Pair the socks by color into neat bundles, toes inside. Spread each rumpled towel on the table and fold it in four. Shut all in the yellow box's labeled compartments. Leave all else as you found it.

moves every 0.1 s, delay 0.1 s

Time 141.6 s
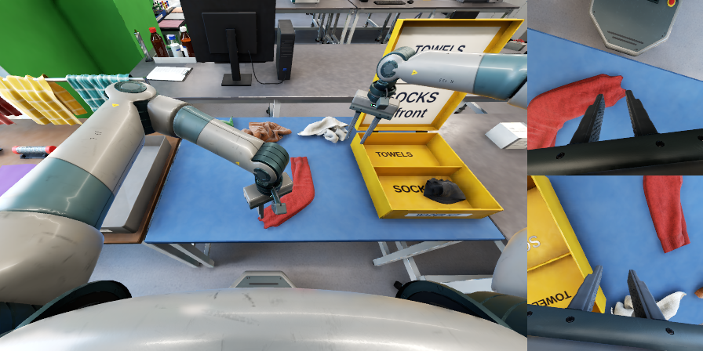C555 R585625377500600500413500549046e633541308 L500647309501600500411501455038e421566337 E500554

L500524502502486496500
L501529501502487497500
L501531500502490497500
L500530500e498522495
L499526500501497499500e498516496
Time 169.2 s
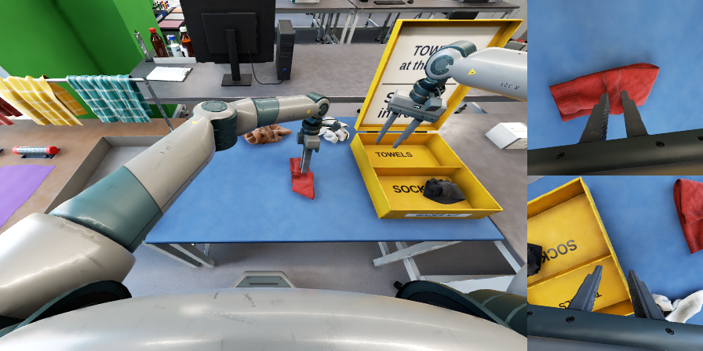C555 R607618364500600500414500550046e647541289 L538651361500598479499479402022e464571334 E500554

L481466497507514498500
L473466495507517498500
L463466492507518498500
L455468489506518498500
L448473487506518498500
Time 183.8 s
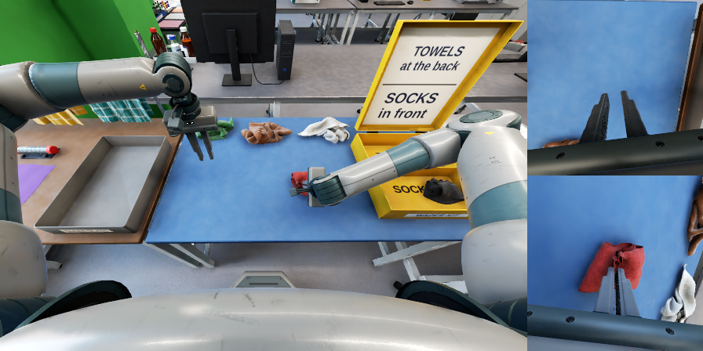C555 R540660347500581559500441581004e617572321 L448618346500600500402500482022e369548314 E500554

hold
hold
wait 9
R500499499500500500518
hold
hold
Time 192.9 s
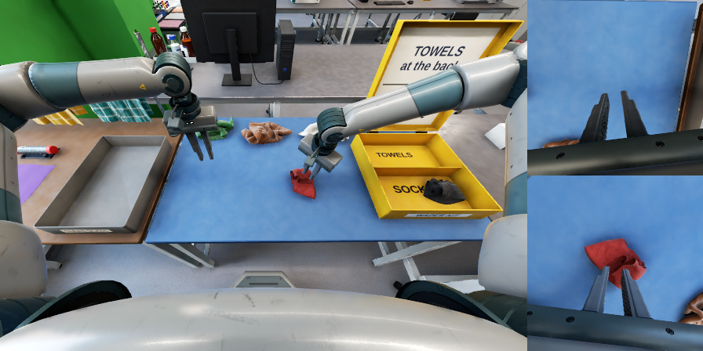C555 R540644348499599514429490570022e614537323 L448618346500600500402500482022e369548314 E500554

hold
R499499504499496500534
R499500508499492499500
R499500512498489499500
R500500513497487499500
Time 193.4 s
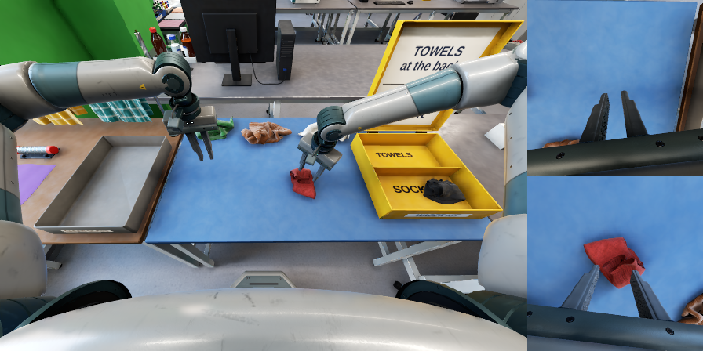C555 R540644350499599513424491565056e613537323 L448618346500600500402500482022e369548314 E500554

R500501514497485499500
R499501514497483499500
R499503514497482499500
R499504513496480499500e488501507
R499506511496479498500e489503507
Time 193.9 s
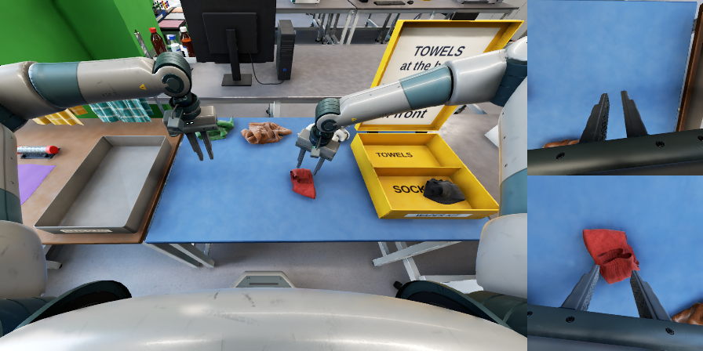C555 R540645356498600507411495545056e611537325 L448618346500600500402500482022e369548314 E500554

R499506509496478498500
R500507505496478498500
R501509503496479498500
R501515500497480499500
R500520499498481499500
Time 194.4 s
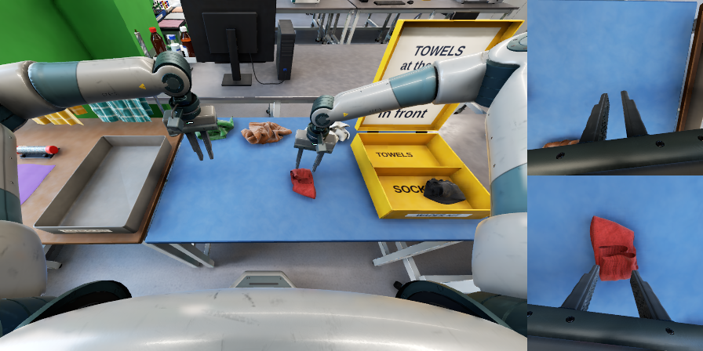C555 R540649359500600501401500515056e607540327 L448617346500600500402500482022e369548314 E500554

R500524497499485500500
R500524495500489500500
R501522493
R501519492e496511503
R501513493
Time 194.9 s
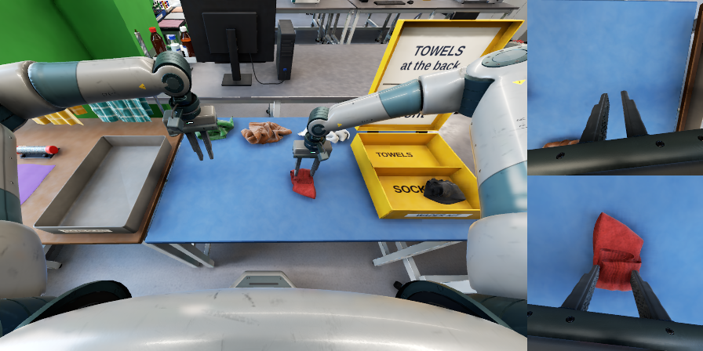C555 R540659357500600500400500500056e606546328 L448617346500600500402500482022e369548314 E500554

hold
hold
R500499499
R500499499
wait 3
R500499499500499500500
hold
R500501499
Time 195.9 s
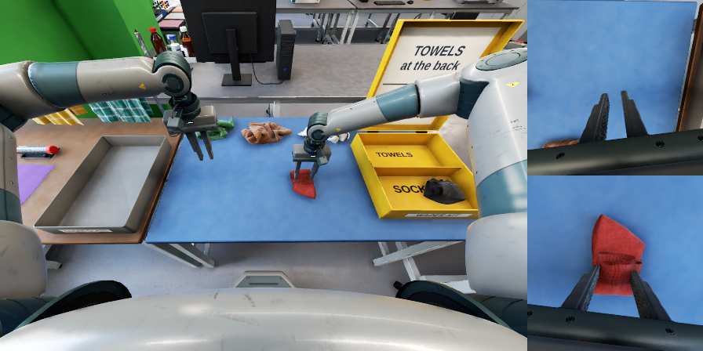C555 R540660356500600500400500500056e606547329 L448617346500600500402500482022e369548314 E500554

R500502499
R500504499
R500504499
R501504499
R501504499
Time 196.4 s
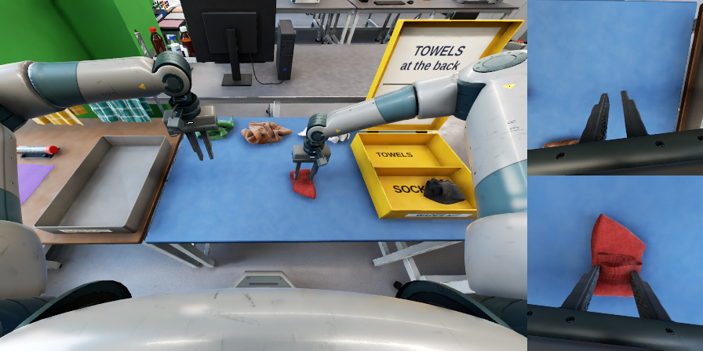C555 R539662356500600500400500499056e605548329 L448617346500600500402500482022e369548314 E500554

R501504499
R500503499
R500502499
R500502499
hold
R500502498
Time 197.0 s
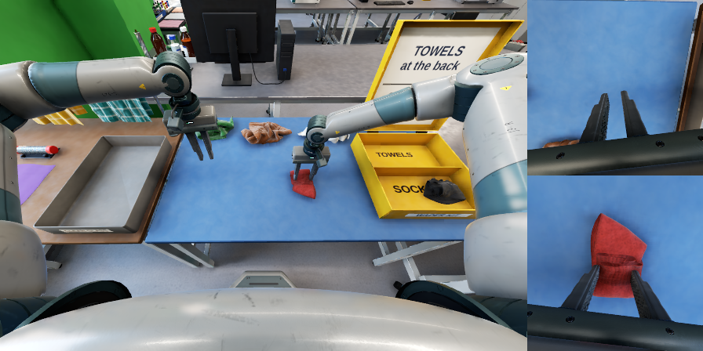C555 R540663357500600500400500499056e605549329 L448617346500600500402500482022e369548314 E500554

R500502498
hold
R501503499
hold
hold
R500502498
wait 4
R501502498500500499492
hold
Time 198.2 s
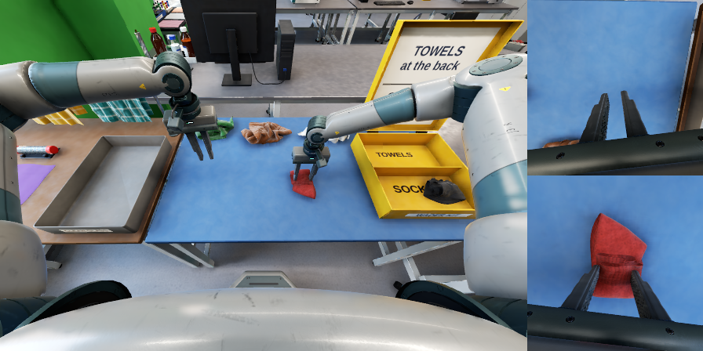C555 R539663357500600500400500499052e605549329 L448617346500600500402500482022e369548315 E500554

R501503498500500499492
hold
R501503499500500500492
hold
R502503499500500500492
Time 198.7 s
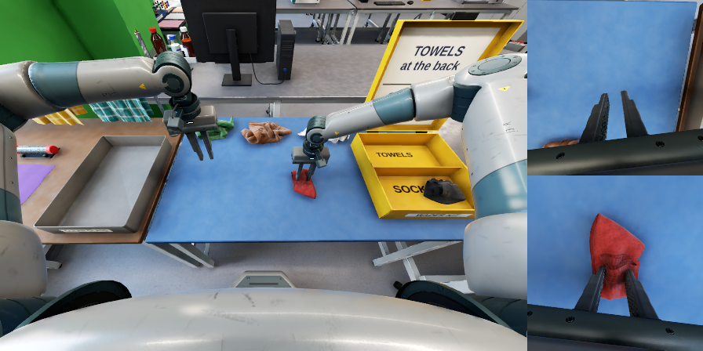C555 R539663357500600500400500499035e605549329 L448617346500600500402500482022e369548315 E500554

hold
R502503498499500499492
hold
R502503498500500499492
hold
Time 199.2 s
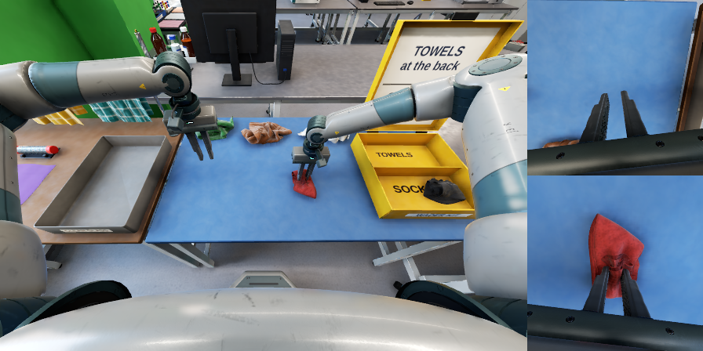C555 R539663357500600500400500499016e605549329 L448617346500600500402500482022e369548315 E500554

R502504498500500500493
hold
R501503498499501500495
hold
hold
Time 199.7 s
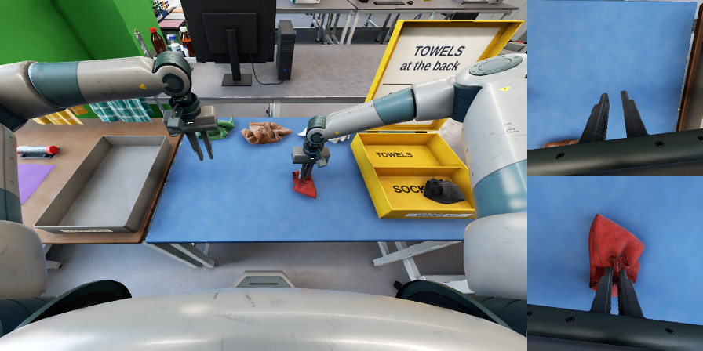C555 R539663357500600500400500500010e605549329 L448617346500600500402500482022e369548315 E500554

hold
R502504498500500500496
hold
R502503498
hold
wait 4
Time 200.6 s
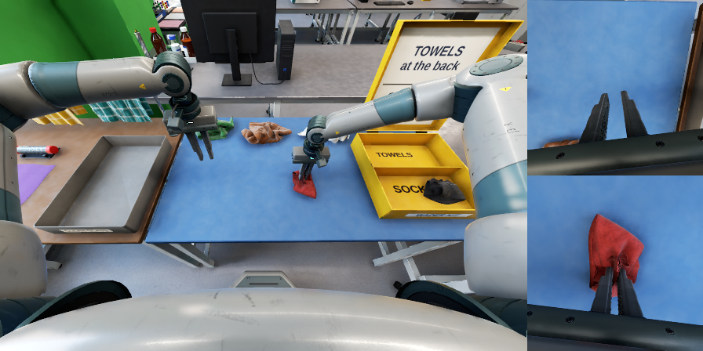C555 R539663357499600500400499500009e606549329 L448617346500600500402500482022e369548315 E500554

R501494498
R502487497500500499500
R503479497
R504473497
R505467497499501499500
R507464496499502499500
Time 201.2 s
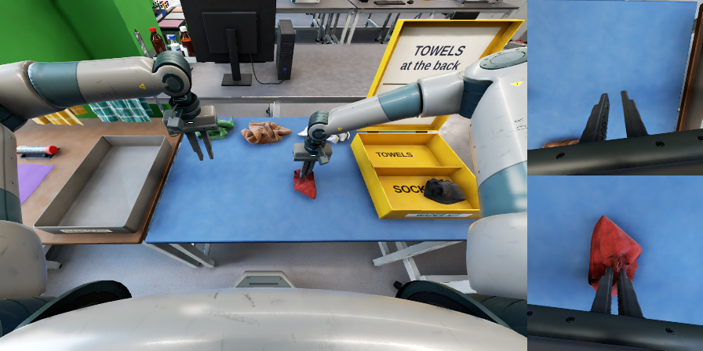C555 R540657356500600500400500500009e608544327 L448617346500600500402500482022e369548314 E500554

R510461495499505499500
R513461494500508500500e515474487
R517462493500510500500
R521464493500510500500
R522468493500509500500
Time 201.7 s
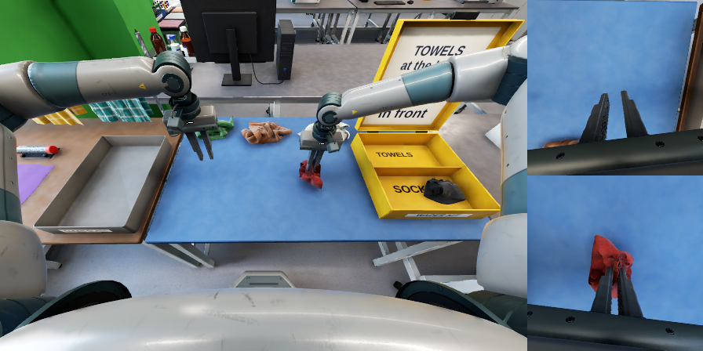C555 R545641354501600500400501509009e614533322 L448617346500600500402500482022e369548314 E500554

R522472493500508500500
R521477493500507500500
R519481494500506500500
R512487495
hold
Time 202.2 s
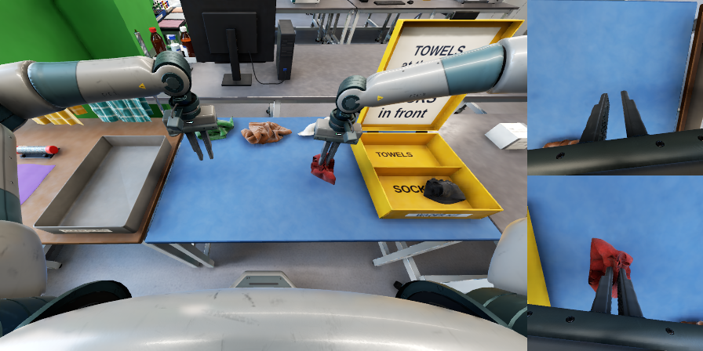C555 R554630352500600500402500520009e623529314 L448617346500600500402500482022e369548314 E500554

hold
hold
hold
hold
hold
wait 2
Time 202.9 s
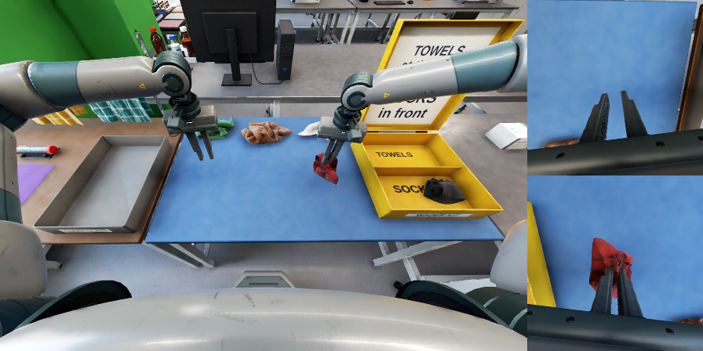C555 R555630352501600500402501520009e623529314 L448617346500600500402500482022e369548314 E500554

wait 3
R510496498500504500500
R519493496500508500500
R527490495500511500500e518496483
R530489494500512500500
R531490494500512500500
R532490494500513500500e523507478
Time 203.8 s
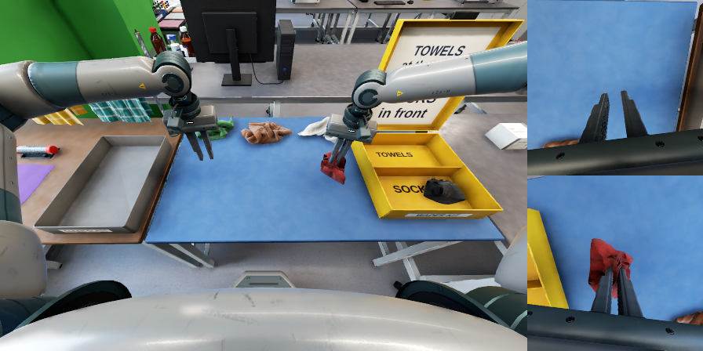C555 R563627351500600500405500532009e631528307 L448617346500600500402500482022e369548314 E500554

R534491494500514500500e526513476
R536491494500515500500e526512474
R539491494500516499500
R541491494500517499500
R542492493500518499500
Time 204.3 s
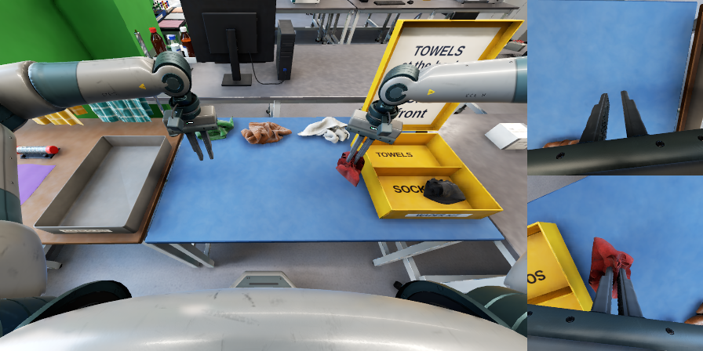C555 R578623349500600500414500551009e642531295 L448617346500600500402500482022e369548314 E500554

R544494492500519500497
R545495492500520500497
R547496492500521500497
R549498492500521500497
R551499492500522500497e519517467
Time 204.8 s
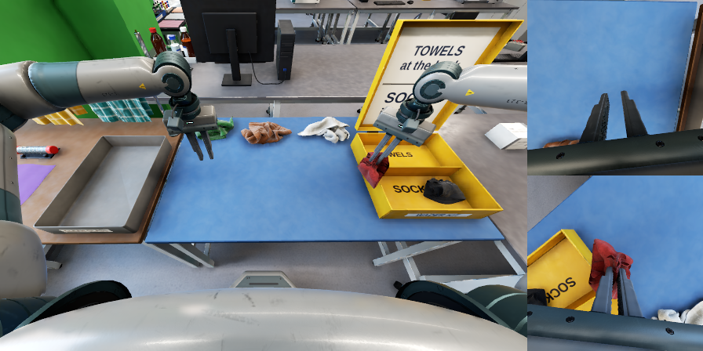C555 R597621346500600500431500573009e652536281 L448617346500600500402500482022e369548315 E500554

R554501491500522499497
R556503491500523499497
R557506490500523499497
R556508491500523499497
R551511491500522499497
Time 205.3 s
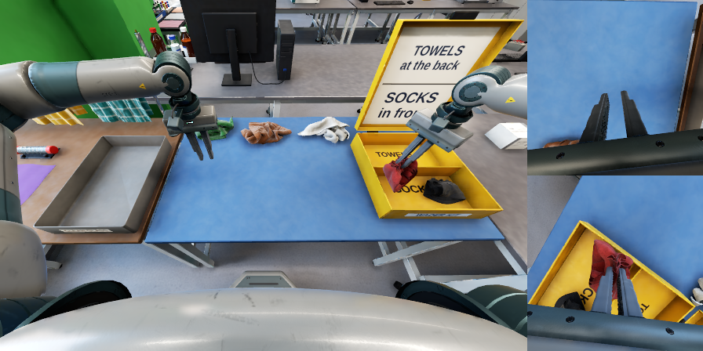C555 R620623343499600500458500591009e659543266 L448617346500600500402500482022e369548315 E500554

R544512492500522499497
R534513493500521500497
R525514495500520500497
R516518496500516499497
R509524497500511499497
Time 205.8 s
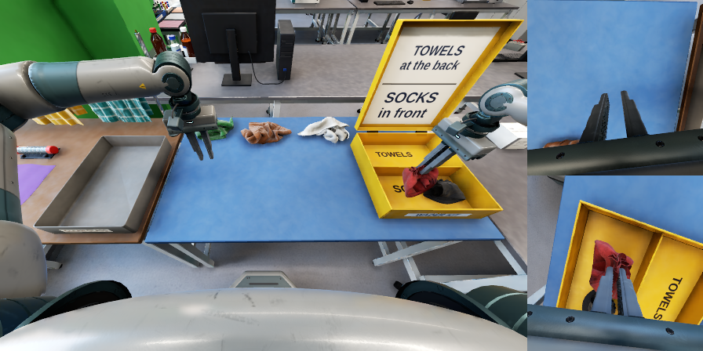C555 R636629341499600499488500599009e661548260 L448617346500600500402500482022e369548315 E500554

R504533497500508499497
R502540498501506500497
R500543498501505500497
R500542498501504500497
R499538498500502500497
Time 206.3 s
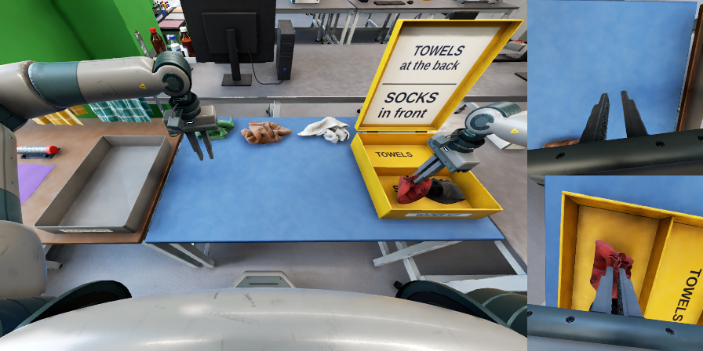C555 R639644340500600499498501600009e660551262 L448617346500600500402500482022e369548315 E500554

R500534499500501500497
R499531499500501500497
R499528499501500499497e497511510 Le501500501
R499519499501500500497
R500509499501500500497
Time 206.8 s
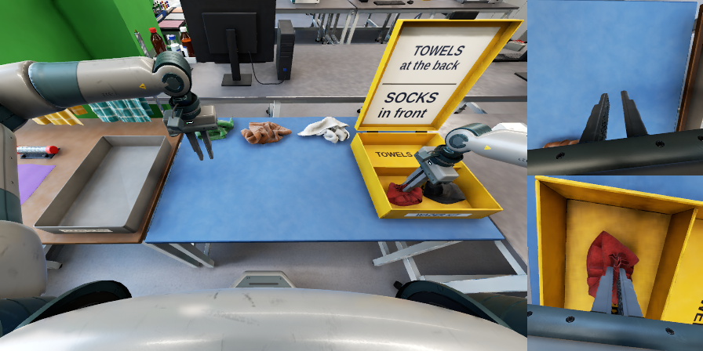C555 R639659340500600499500501600009e659555266 L448617346500600500402500482022e369548315 E500554

R500502499500500500497
hold
R499500499500500500497
hold
hold
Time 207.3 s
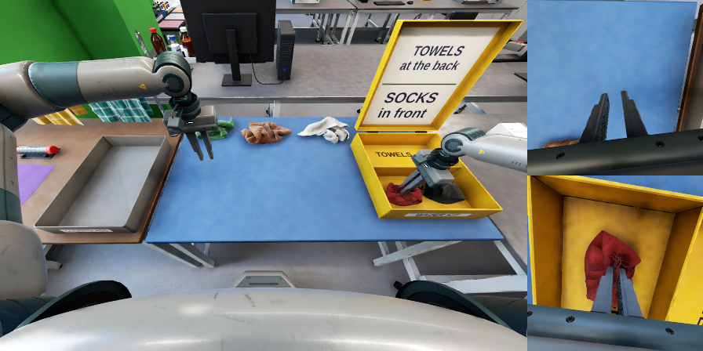C555 R639660340500600500499500600009e659555266 L448617346500600500402500482022e369548315 E500554

hold
R499500498500501500540
R499500498500501500540
R499499498500500500528
R499498499
hold
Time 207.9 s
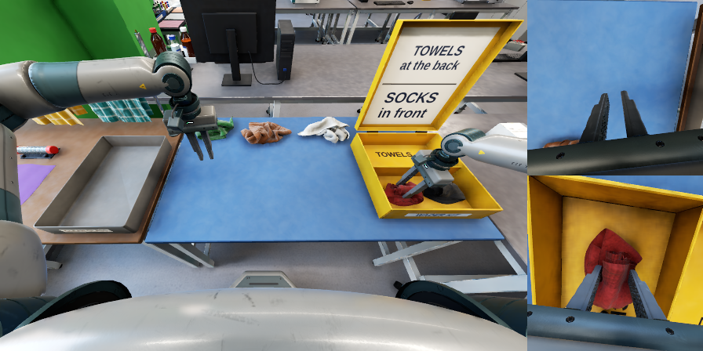C555 R639660340500600500500500600054e659555266 L448617346500600500402500482022e369548315 E500554

hold
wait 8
R498499499
hold
hold
hold
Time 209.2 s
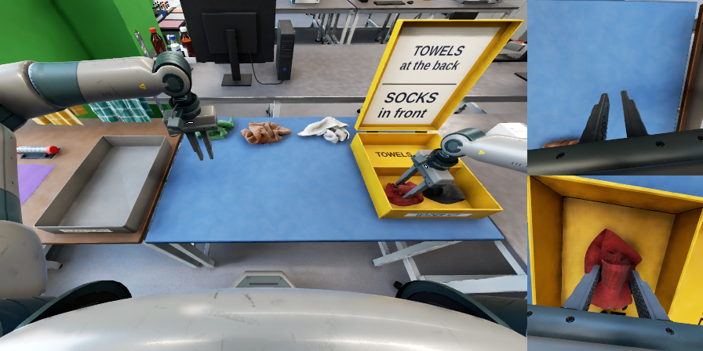C555 R638660340499600500500500600054e659555266 L448617346500600500402500482022e369548315 E500554

R497491499
R494484499
R493474499
R493469499500499499500
R494464500500497499500
R495462500500496499500
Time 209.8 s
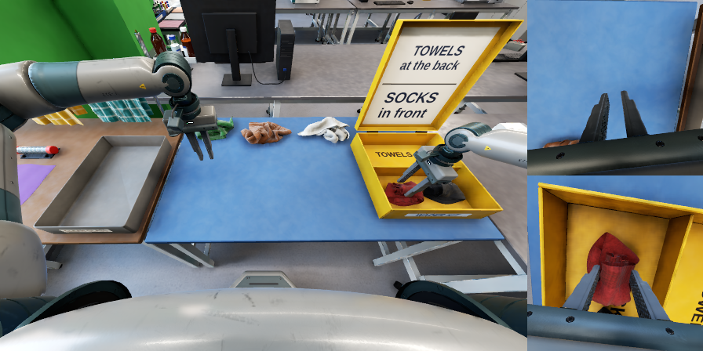C555 R636652340500600500499500600054e660553264 L448617346500600500402500482022e369548315 E500554

R496462499500495500500
R497463499500496500500
R497468498500496500500
R498473499500497500500
R499482499
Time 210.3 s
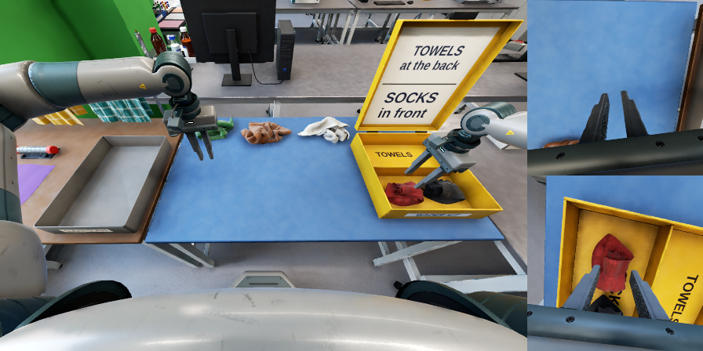C555 R635638340500600500493500600054e661551260 L448617346500600500402500482022e369548315 E500554

hold
hold
hold
hold
hold
R490493504501496500540
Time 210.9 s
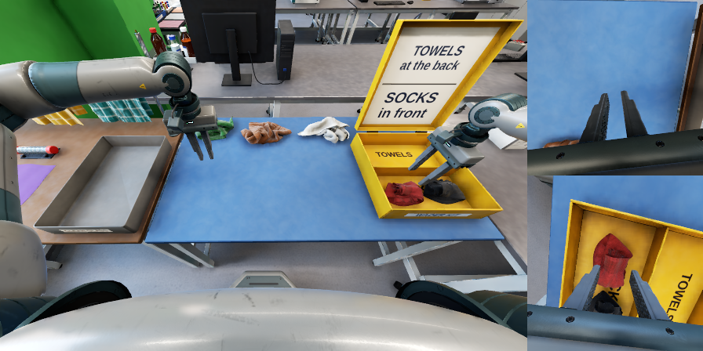C555 R635635340500600500492500600054e661551260 L448617346500600500402500482022e369548315 E500554

R480488509501493500540
R472482513502490500540
R469481515502489499534e493489522
R468479516502487499500e492488524
R467479518502487500500e490486527
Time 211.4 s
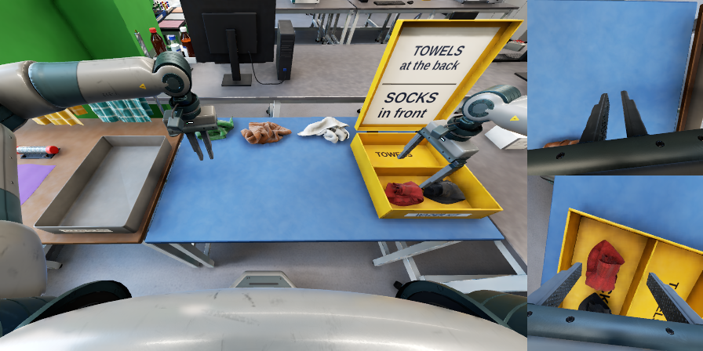C555 R627630344501600502481498598128e659548266 L448617346500600500402500482022e369548315 E500554

R465479520502486500500
R463480522502485500500
R462482525503484500500
R462485527503483499500
R462490530503482499500
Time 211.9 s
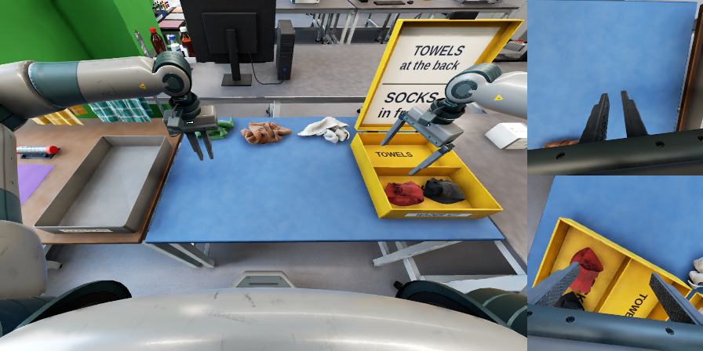C555 R612622354500600505460495592128e654543278 L448617346500600500402500482022e369548315 E500554

R462493533504481498500
R462496536504480497500
R463498538505480497500e473493542
R462499540505479496500e472492540
R463499542506479496500
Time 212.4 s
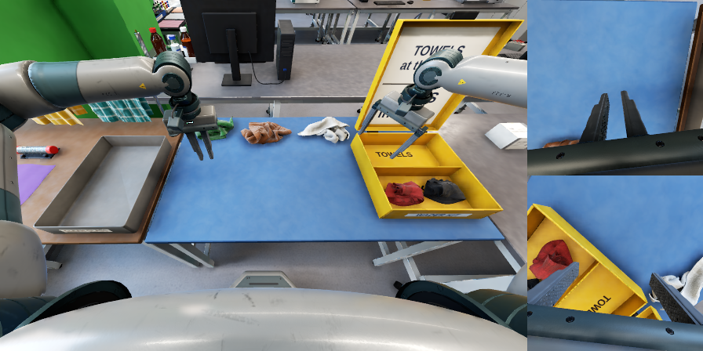C555 R597620368501599510436493576128e644540294 L448617346500600500402500482022e369548314 E500554

R464499543506479496500
R465498544506480496500
R467499544505480496500 L500499499
R469499544505481496500
R472500543505481496500
